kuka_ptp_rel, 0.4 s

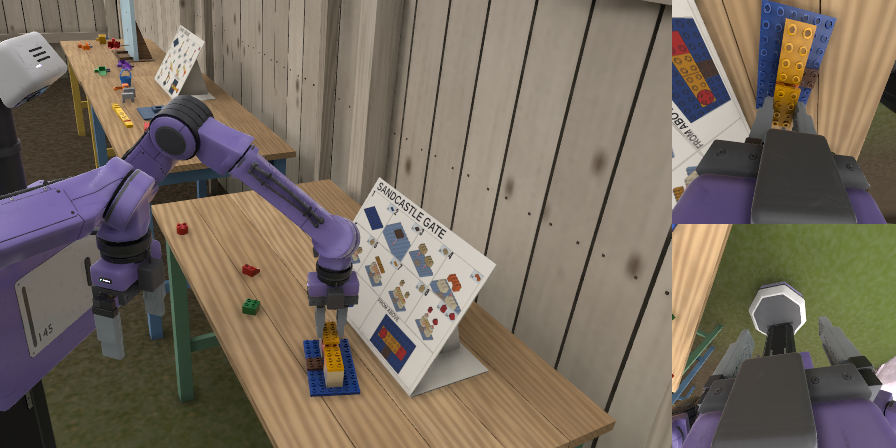R joints 152 40 68 116 -5 -110 103, 341 -110 1011, 0 0 -100, 0 -100 0, 94. L joints 144 -11 -8 94 34 -61 -60, 539 237 811, 0 -1 -100, -91 -41 0, 31. Torso joints 572. Base. Camera 779 -699 1551, -22 86 -46, 96 28 6

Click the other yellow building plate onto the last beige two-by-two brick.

L: PTP_REL {A1 -0.56, A2 0.02, A3 0.09, A4 -0.08, A5 -0.16, A6 0.62, A7 -0.13}
L: GRIP(20.7)
